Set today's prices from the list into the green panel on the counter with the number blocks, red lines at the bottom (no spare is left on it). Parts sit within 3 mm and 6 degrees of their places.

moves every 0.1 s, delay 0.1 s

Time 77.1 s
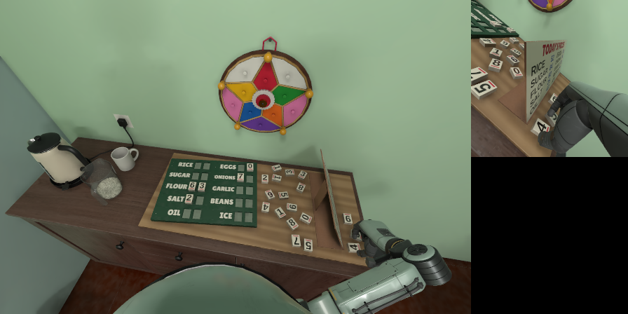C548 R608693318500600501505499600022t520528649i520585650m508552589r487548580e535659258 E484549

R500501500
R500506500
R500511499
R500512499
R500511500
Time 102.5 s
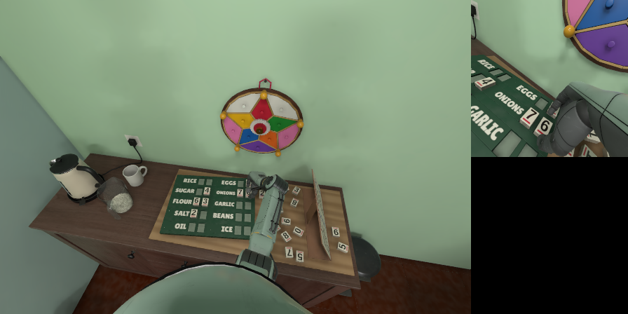C548 R517726394475597498489499599030t519522648i520590650m508553588r487548578e511657286 E484549

R514488500501505494500
R521494500500507491500r500500501
R526499500500510488500
R525504501500510487500
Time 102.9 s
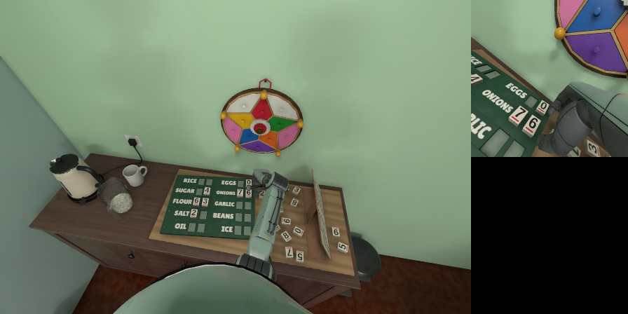C548 R524722395486599500498499600030t519522648i520590650m508553589r487548579e510659284 E484549

R520508501499508490500
R513510501499505493500
R507510501500503496500
R503507500500501498500
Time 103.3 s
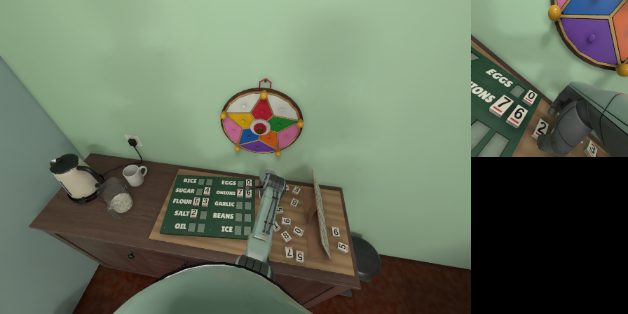C548 R533725395499600500508500600030t519522648i520590650m508553589r487548580e509659283 E484549

R501503500
hold
hold
R500506500
R500511500
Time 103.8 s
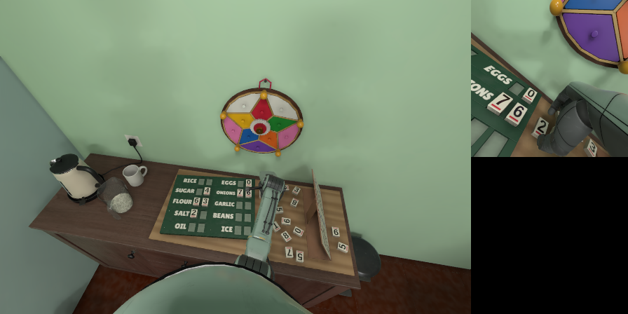C548 R533727395500600500509500600030t519522648i520590650m508553589r487548580e509659283 E484549

R500512500
R500511500
R500509500
R500507500
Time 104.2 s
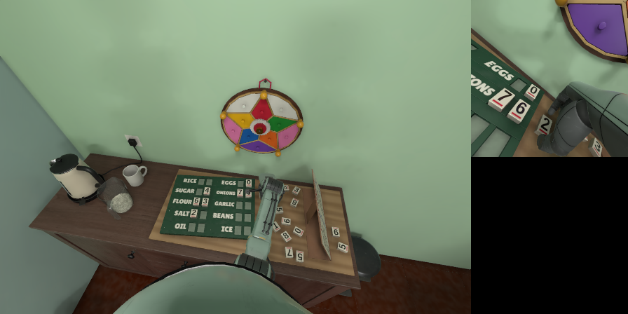C548 R533732395500600500509500600030t519522648i520590650m508553589r487548580e509659284 E484549

hold
hold
hold
hold
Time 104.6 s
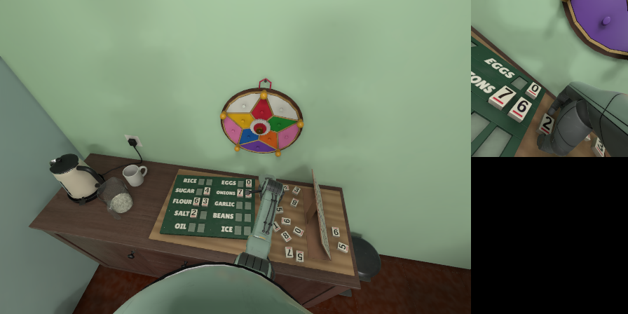C548 R533734395500600500509500600030t519522648i520590650m508553589r487548580e509658284 E484549

Rt500503500i500496500
Rt500505500i500495500
Ri500494500
Rt500504500i500494500
Rt500503500i500494500
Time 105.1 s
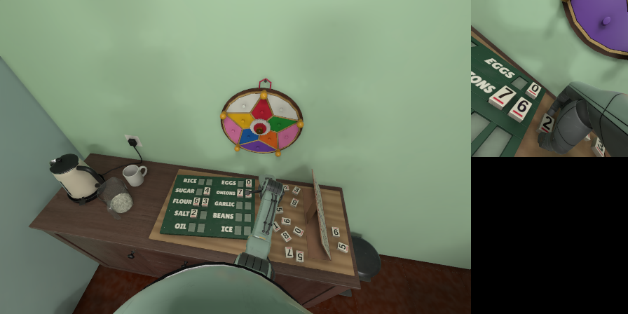C548 R533734395500600500509500600023t519526649i520585650m508553589r487548580e509658284 E484549

Rt500501500i500497499
Rt501506499i501493498m500500498r500500498
Rt501511498i502489497m500500496r500500496
R500496500t501513497i502488497
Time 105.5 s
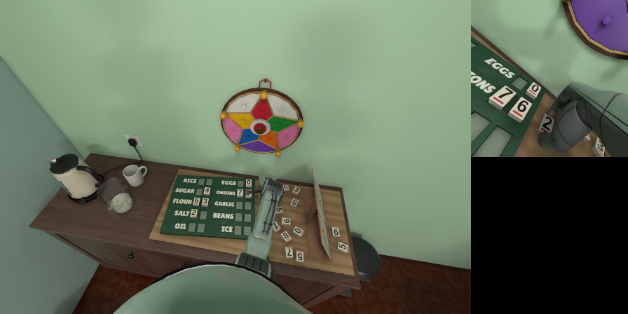C548 R533734395500600500509500600022t520527649i520583650m508553588r487548579e509658284 E484549

R500489500t501513497m500500496r500500496
R498483500i501488498m500500496r500500497
R496479500m500500496r500500497
R490479501m500500496r500501497
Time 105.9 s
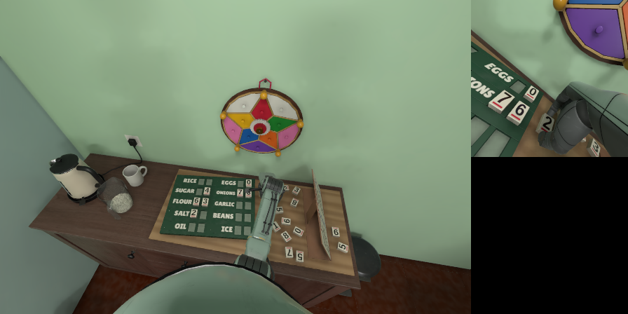C548 R532728395500600501509499600021t520528648i520583650m508553583r487548574e509659283 E484549

R480482502
R468487504i502487497m500500496r500501497
R457492506
R450496508500499500500m500501497r500501497
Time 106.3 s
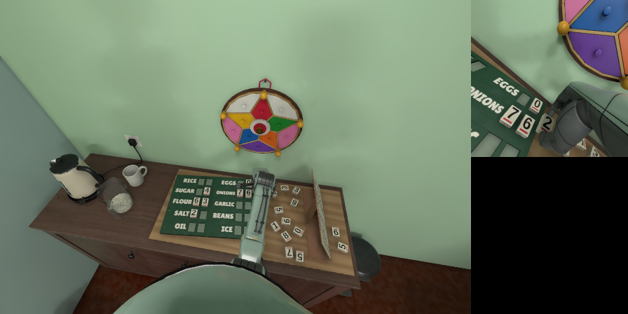C548 R522721396500600501509499600021t520528648i520583650m508553578r487550571e505660282 E484549

R447498509
R446499512
R445500515r500502499
R446501516
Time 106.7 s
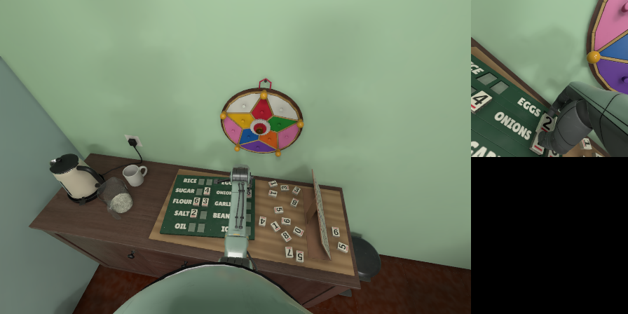C548 R498720401501600501508499600021t520528648i520583650m508554576r487550568e498660284 E484549

R447501518500499500500
R450502519
R453504518
R461506514501499501500
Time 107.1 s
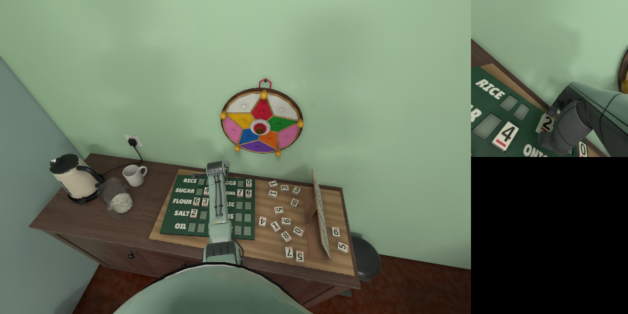C548 R476721409501600500507500600021t520528648i520583650m508554576r487552568e490655292 E484549

R471507511
R482509507
R490509504500499500500
R496507501
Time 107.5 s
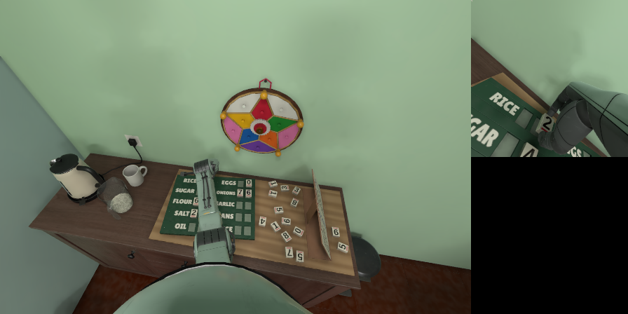C548 R464725413500600501506499600021t520528648i520583650m508554576r487552568e484650299 E484549

R499503500
R500500500
hold
hold
R500502500501500500500
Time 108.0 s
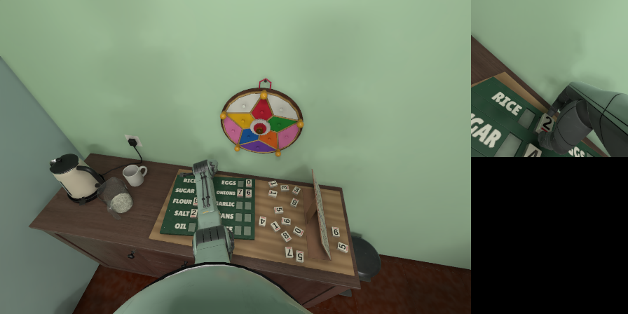C548 R463726413500600501506499600021t520528648i520583650m508554576r487552568e484649301 E484549

R501505500
R501506499
R500506500
R500505500
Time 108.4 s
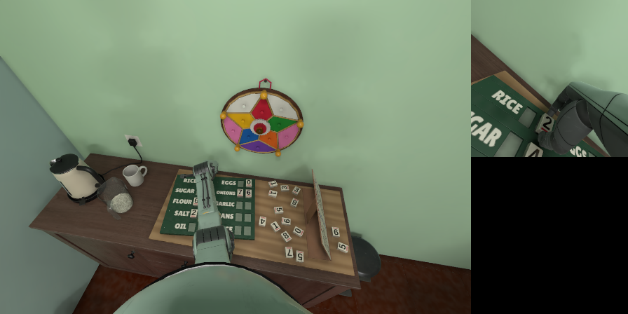C548 R464728413500600501506499600021t520528648i520583650m508554576r487552568e484650300 E484549

R500504500
R500503500
hold
hold
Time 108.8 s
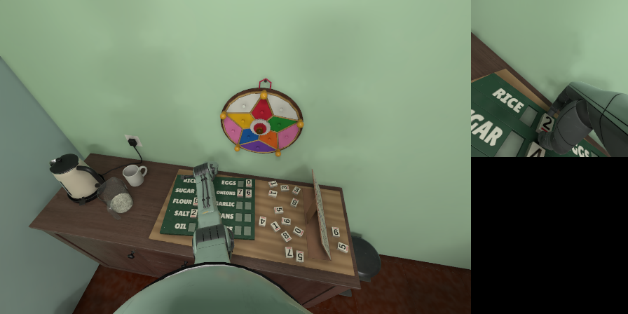C548 R463730413500600501506499600021t520528648i520583650m508554576r487552568e484649301 E484549

Rt500509499i501491498
R500499500t500503500i500497500
Rt500499500i500501500
hold
Rt500499500i500501500
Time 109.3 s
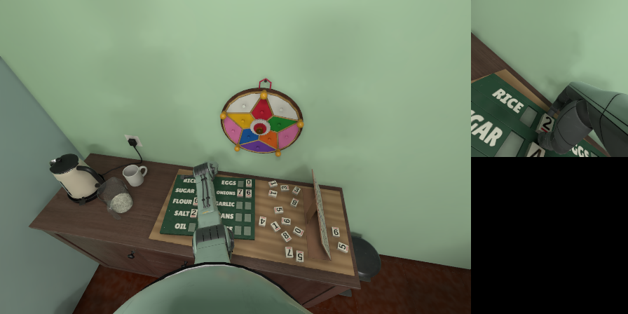C548 R463730413500600501506499600024t519526649i520584650m508554576r487552568e484649301 E484549

hold
Rt501497500i500503500
Rt501497500i500503500
Rt500497500i500503500m500500501r500499501
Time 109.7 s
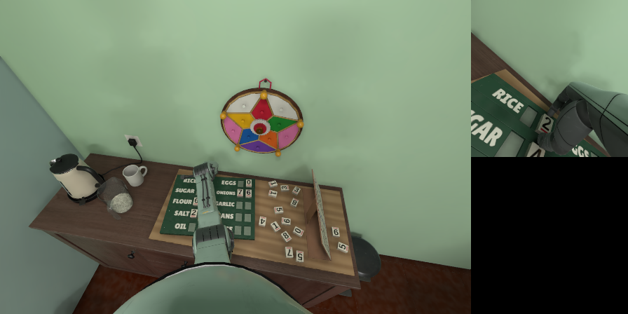C548 R463730413500600501506499600026t520525649i520586650m508554576r487552568e484649301 E484549

Rt500499500i500503500m500499506r500498505
Rr500498506
Rm500500507r500499506
Rm499500506r500499506
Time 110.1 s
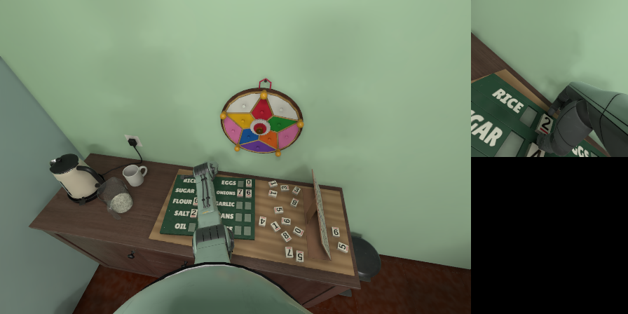C548 R463730413500600501506499600029t520523649i520589650m508553582r487550573e484649301 E484549

Rm499500506r500499505
R500497500r500499504
R500492500
R502487499500501501500m500500502
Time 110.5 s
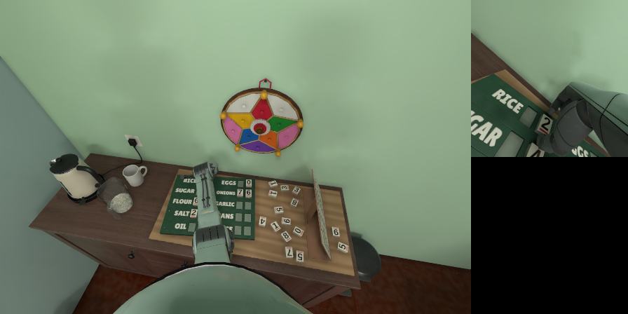C548 R463729413500600501506499600030t520523649i520590650m508553588r487549579e484649301 E484549

R504484498500502501500r500500501
R512485497501505503500
R522488494501510506500
R534492490501516509500
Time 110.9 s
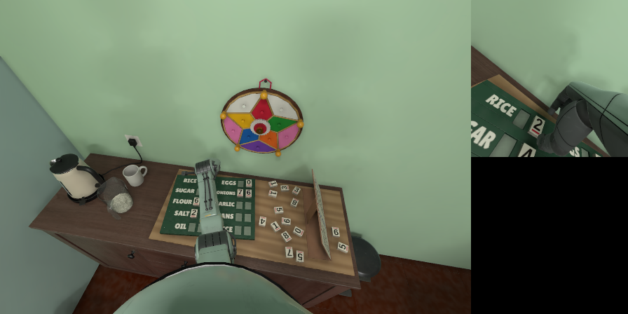C548 R467723412497600503512498599029t520523649i520590650m508552589r487549580e485652298 E484549

R545495486502522511500
R552498484504526512500
R556500484505528511500
R557501487506528510500
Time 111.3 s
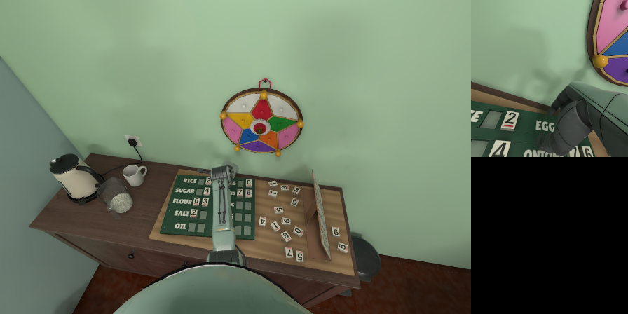C548 R487720407482598511545498589029t520523649i520590650m508552589r487549580e492658287 E484549

R557501492507529509500
R558501496506529507500
R558501500506528505500
R557502503506527503500
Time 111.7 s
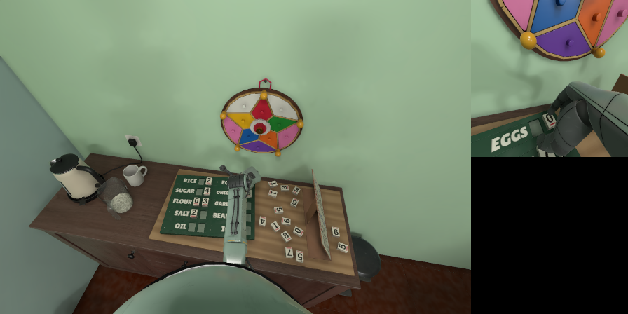C548 R512720404477593529579500562029t520523649i520590650m508552589r487549580e498661280 E484549

R556502506506527502500
R552504508505525501500
R548505509503522501500
R540508507502518500500
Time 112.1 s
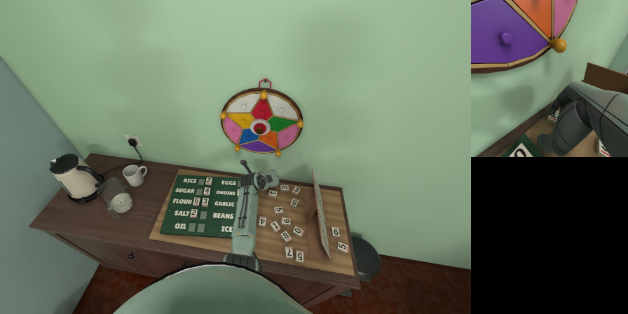C548 R536722407487589543596500528029t520523649i520590650m508552589r487549580e502659285 E484549

R530509506501513499500
R519510503501509499500
R510509502501505499500
R503507501
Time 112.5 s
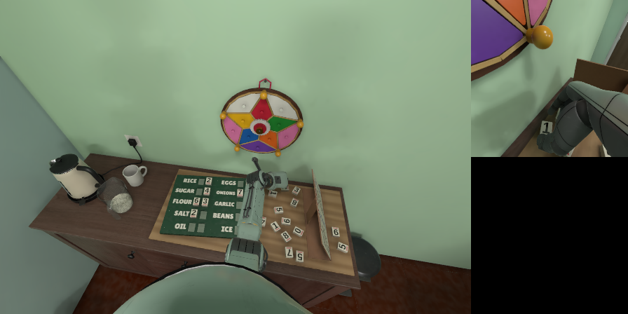C548 R548726409495588547599500510029t520523649i520590650m508552589r487549580e505654294 E484549

R501503500
R500501500
hold
hold
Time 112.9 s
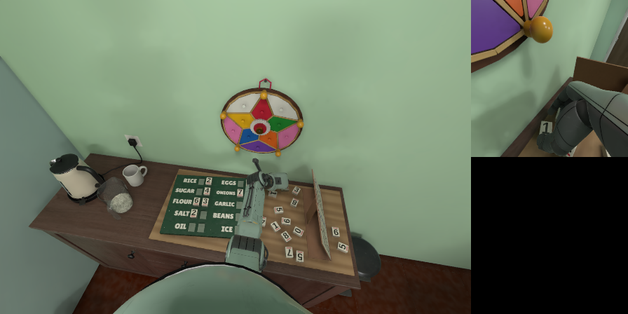C548 R549727410496588547600499509029t520523649i520590650m508552589r487549580e506653295 E484549

hold
R499505501
R499510500
R500512500499500501500
R500511500
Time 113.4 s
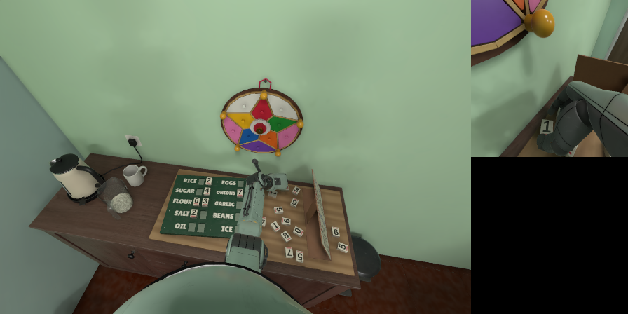C548 R549729410496588547600499510029t520523649i520590650m508552589r487549580e506652297 E484549

R500509500500500500500
R500507499
R500503500
hold
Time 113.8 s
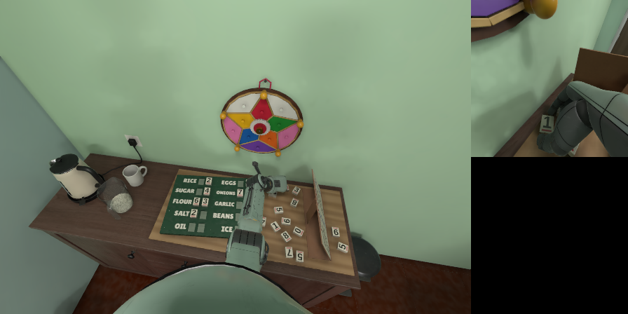C548 R549734410496588547600500510029t520523649i520590650m508552589r487549580e506651299 E484549

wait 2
Rt500503500i500495499
Rt500505500i500494500
hold
Rt499504500i500496500
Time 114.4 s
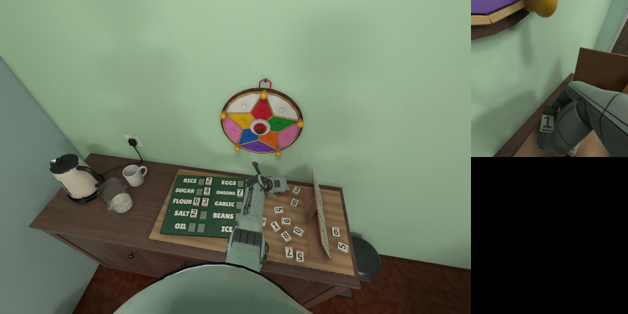C548 R549734410496588547600500509026t520525649i520587650m508552589r487549580e507651299 E484549

Rt499500500i500498500
Rt500504499i501493498m500500499r500500499
Rt501509498i501489498m500500496r500500496
Rt501512497i501487497
R500496500t501512498m500500496r500500496
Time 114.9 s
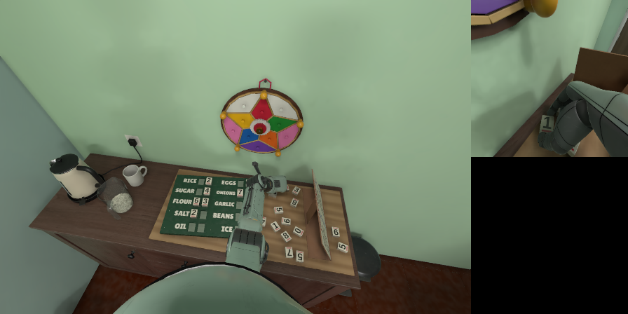C548 R549734410496588547600500509022t520527648i520584650m508552588r487549578e507651299 E484549

R500489500t501513498m500500496r500500497
R499482500i502488498m500500496r500500497
R497478499500498500500m500500496r500500497
R491480498500493500500m500500496r500501497
